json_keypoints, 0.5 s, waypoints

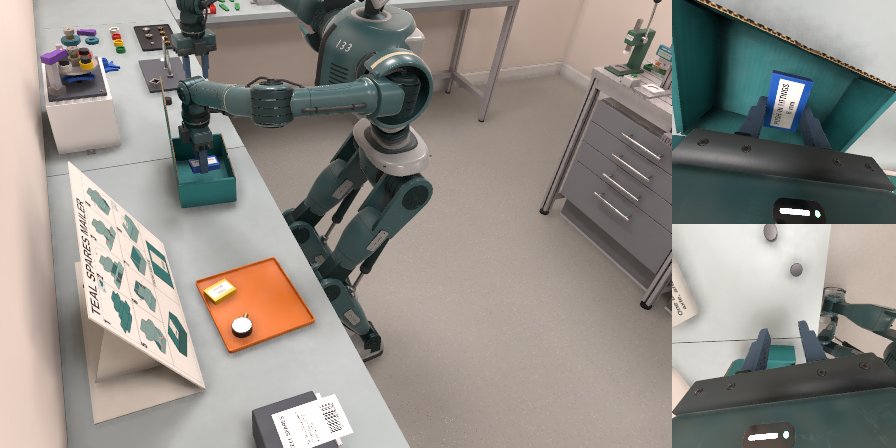R 433 -258 181, 0 0 -100, -97 -23 0, 40. L 478 7 60, -1 2 -100, -9 100 2, 45. Base. Camera 641 1271 915, -32 -70 -64, -93 35 8
{"right": {"points": [432.7, -257.9, 301.4, 462.2, -251.1, 181.4, 403.8, -264.6, 181.3]}, "left": {"points": [478.8, 5.0, 179.8, 474.8, 39.4, 60.5, 480.6, -25.3, 59.3]}, "base": [0.0, 0.0, 0.000]}

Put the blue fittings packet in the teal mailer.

{"right": {"points": [432.6, -257.5, 301.5, 462.2, -250.7, 181.6, 403.7, -264.2, 181.4]}, "left": {"points": [479.5, 6.5, 139.3, 476.3, 36.4, 19.7, 481.5, -20.4, 18.9]}}
